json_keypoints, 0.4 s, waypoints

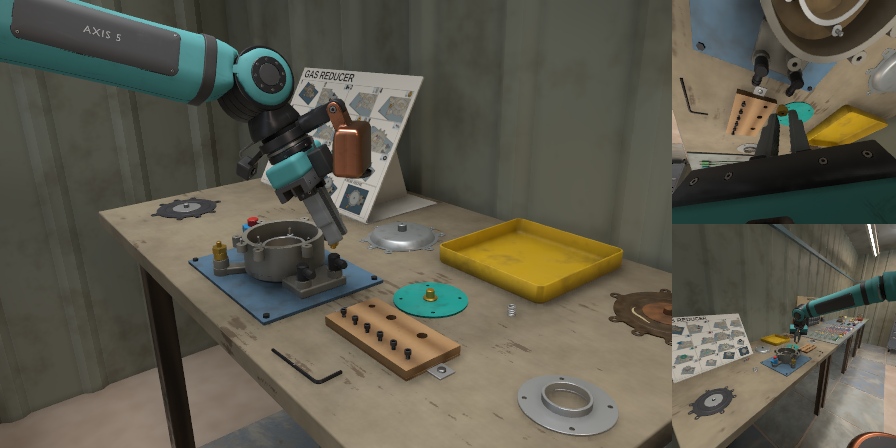R 693 -225 101, 25 -37 -89, 85 53 1, 14. Base. Camera 194 -791 383, 62 70 -34, 74 -68 -5
{"arm": {"points": [663.9, -180.4, 208.8, 678.8, -234.2, 101.2, 707.9, -216.0, 101.6]}, "base": [0.0, 0.0, 0.000]}

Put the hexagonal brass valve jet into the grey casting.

{"arm": {"points": [701.3, -46.0, 220.7, 683.5, -103.4, 115.6, 715.1, -104.2, 115.5]}, "base": [0.0, 0.1, 0.000]}
